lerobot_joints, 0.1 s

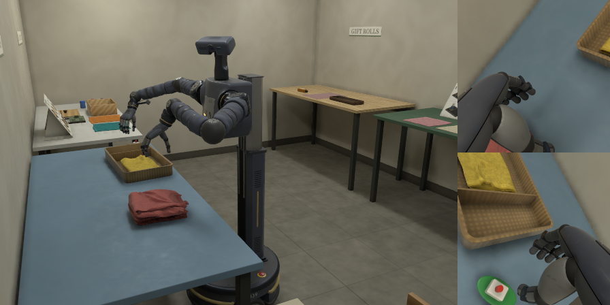R joints 44 92 -62 62 139 -69 -89, 392 -644 123, 1 0 -100, 71 70 0, 49, tips 15 15 124, 21 79 125, 4 79 125, -12 80 122, -27 82 109. L joints 79 51 -75 135 61 -86 65, 420 127 202, -9 3 -100, -95 30 10, 80, tips 15 1 124, 21 -95 125, 4 -94 125, -12 -95 121, -28 -95 106. Torso joints 693. Base. Camera 836 1815 724, -39 -87 -30, -91 42 -1
{"right_j1.pos": 44.1, "right_j2.pos": 92.0, "right_j3.pos": -62.2, "right_j4.pos": 61.7, "right_j5.pos": 138.8, "right_j6.pos": -69.4, "right_j7.pos": -88.5, "right_grip.pos": 51, "right_thumb_x.pos": 14.9, "right_thumb_y.pos": 14.8, "right_thumb_z.pos": 124.2, "right_index_x.pos": 20.9, "right_index_y.pos": 79.3, "right_index_z.pos": 125.3, "right_middle_x.pos": 3.8, "right_middle_y.pos": 79.2, "right_middle_z.pos": 125.0, "right_ring_x.pos": -12.4, "right_ring_y.pos": 80.3, "right_ring_z.pos": 121.8, "right_little_x.pos": -27.2, "right_little_y.pos": 81.8, "right_little_z.pos": 109.1, "left_j1.pos": 79.3, "left_j2.pos": 50.8, "left_j3.pos": -75.5, "left_j4.pos": 135.5, "left_j5.pos": 61.0, "left_j6.pos": -86.0, "left_j7.pos": 65.3, "left_grip.pos": 84, "left_thumb_x.pos": 14.9, "left_thumb_y.pos": 1.0, "left_thumb_z.pos": 124.4, "left_index_x.pos": 20.9, "left_index_y.pos": -94.5, "left_index_z.pos": 125.1, "left_middle_x.pos": 3.8, "left_middle_y.pos": -94.2, "left_middle_z.pos": 125.3, "left_ring_x.pos": -12.2, "left_ring_y.pos": -95.0, "left_ring_z.pos": 121.3, "left_little_x.pos": -28.1, "left_little_y.pos": -95.3, "left_little_z.pos": 106.5, "t1.pos": 693.0, "forward.pos": 0.0, "left.pos": 0.0, "turn_left.pos": 0.0}

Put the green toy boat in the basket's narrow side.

{"right_j1.pos": 43.2, "right_j2.pos": 92.4, "right_j3.pos": -63.3, "right_j4.pos": 61.9, "right_j5.pos": 140.5, "right_j6.pos": -68.1, "right_j7.pos": -89.6, "right_grip.pos": 52, "right_thumb_x.pos": 15.0, "right_thumb_y.pos": 14.4, "right_thumb_z.pos": 124.2, "right_index_x.pos": 20.9, "right_index_y.pos": 79.5, "right_index_z.pos": 125.3, "right_middle_x.pos": 3.8, "right_middle_y.pos": 79.3, "right_middle_z.pos": 124.9, "right_ring_x.pos": -12.4, "right_ring_y.pos": 80.0, "right_ring_z.pos": 121.7, "right_little_x.pos": -27.8, "right_little_y.pos": 82.6, "right_little_z.pos": 109.0, "left_j1.pos": 79.3, "left_j2.pos": 50.8, "left_j3.pos": -75.5, "left_j4.pos": 135.6, "left_j5.pos": 61.0, "left_j6.pos": -86.0, "left_j7.pos": 65.3, "left_grip.pos": 84, "left_thumb_x.pos": 15.1, "left_thumb_y.pos": 0.9, "left_thumb_z.pos": 123.8, "left_index_x.pos": 20.9, "left_index_y.pos": -94.0, "left_index_z.pos": 124.7, "left_middle_x.pos": 3.8, "left_middle_y.pos": -93.7, "left_middle_z.pos": 125.1, "left_ring_x.pos": -12.3, "left_ring_y.pos": -94.4, "left_ring_z.pos": 121.4, "left_little_x.pos": -28.1, "left_little_y.pos": -95.3, "left_little_z.pos": 106.5, "t1.pos": 693.0, "forward.pos": 0.0, "left.pos": 0.0, "turn_left.pos": 0.0}
